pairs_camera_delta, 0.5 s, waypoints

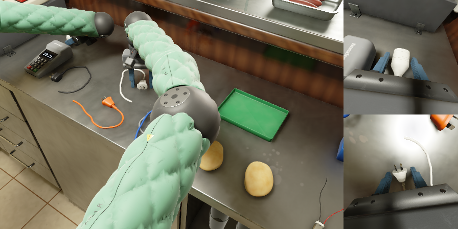R -102 -106 1046, -1 76 65, -100 -5 4, 52. L -393 -306 1226, -70 6 71, 54 -61 58, 58. Camera 698, 0 -69 -72

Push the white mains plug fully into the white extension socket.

R: position x=+1 y=+0 z=+1 rotation rx=-0.2 ry=+0.3 rz=-0.3 grip=-27 | L: position x=-1 y=+1 z=+1 grip=-44
